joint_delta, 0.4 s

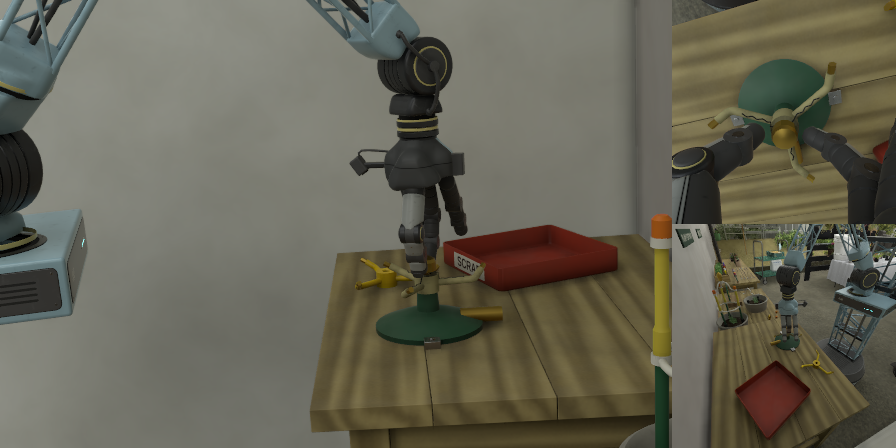R joints 31 33 33 109 -25 45 -43, 675 -53 112, -1 0 -100, 51 86 0, 41, tips 0 -33 176, 30 117 163, 0 31 178, -30 124 157. Torso joints 474. Camera 308 -1335 466, 18 96 -22, 98 -20 -8

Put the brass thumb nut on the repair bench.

R502501503499498501492492t500505500i500507493m500495500r500500500
